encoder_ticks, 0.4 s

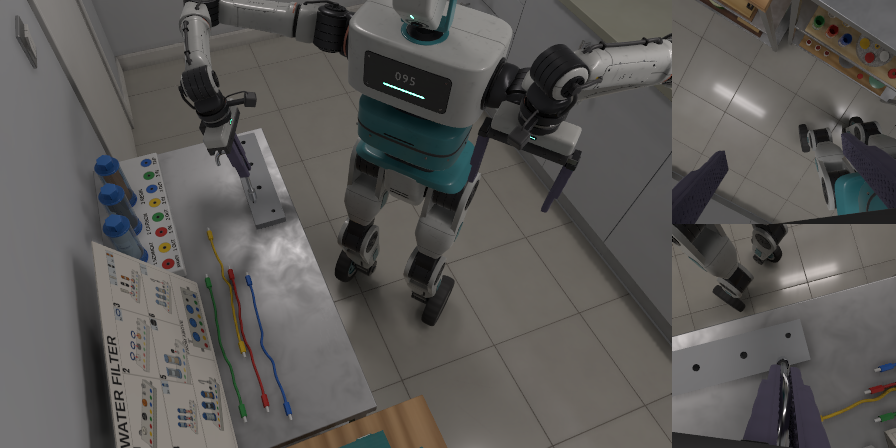R joints 110 67 -104 110 110 -88 -75, 397 -283 1022, -9 19 -98, 89 45 1, 9. L joints -7 129 39 109 137 -100 39, 325 296 1228, 0 0 -100, 0 -100 0, 128. Torso joints 394. Base. Camera 1009 327 1962, -50 -29 -81, -50 86 0
3302,2807,867,3295,3305,1044,1197,9,1972,3521,2490,3285,3609,915,2496,128,394,0,0,2048

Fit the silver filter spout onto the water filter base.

3338,2896,846,3258,3269,1036,1370,0,1972,3522,2490,3285,3609,915,2496,128,394,0,0,2048
